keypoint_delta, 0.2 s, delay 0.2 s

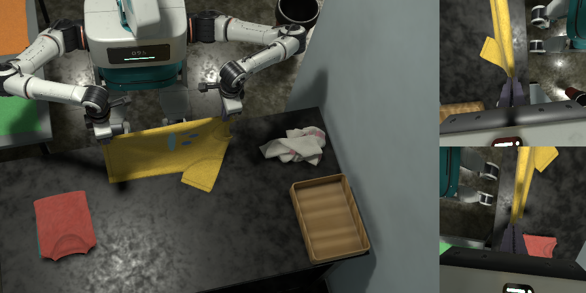R -239 1648 791, 0 100 1, 26 0 -96, 3. L 142 1655 893, 0 100 0, -26 0 96, 4. Base. Camera 1882, 7 90 43, 100 -7 0

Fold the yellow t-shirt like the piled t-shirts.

R494457538500501497497501505 L495455529502501498499501507
